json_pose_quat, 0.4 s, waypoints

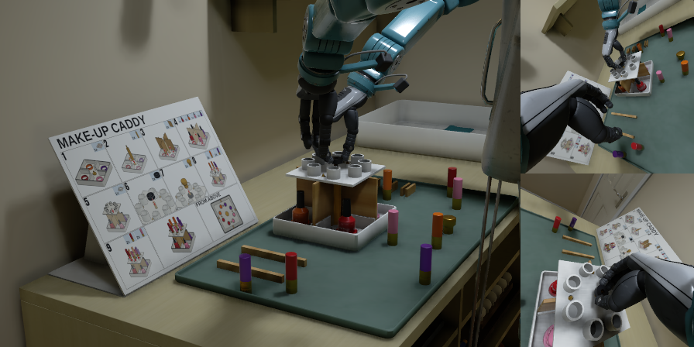R 456 0 166, -1 3 -100, 64 76 1, 20, tips 14 29 125, 24 65 126, 7 64 126. L 357 260 259, 0 0 -100, -71 71 0, 42, tips 15 -18 124, 23 -75 126, 6 -75 125. Base. Camera -208 1301 562, 52 -80 -28, -84 -54 -2
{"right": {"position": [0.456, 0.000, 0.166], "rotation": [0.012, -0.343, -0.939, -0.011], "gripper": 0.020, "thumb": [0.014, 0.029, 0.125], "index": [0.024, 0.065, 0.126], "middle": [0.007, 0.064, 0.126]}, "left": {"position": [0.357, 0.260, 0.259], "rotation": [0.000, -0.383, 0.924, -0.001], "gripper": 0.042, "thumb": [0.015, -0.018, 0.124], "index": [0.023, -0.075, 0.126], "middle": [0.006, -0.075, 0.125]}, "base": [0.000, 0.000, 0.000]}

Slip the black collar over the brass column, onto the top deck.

{"right": {"position": [0.456, 0.000, 0.155], "gripper": 0.006, "thumb": [0.014, 0.030, 0.125], "index": [0.024, 0.065, 0.127], "middle": [0.007, 0.063, 0.126]}, "left": {"position": [0.357, 0.259, 0.260], "rotation": [0.003, -0.384, 0.923, 0.000], "thumb": [0.015, -0.019, 0.124], "middle": [0.006, -0.076, 0.126]}}
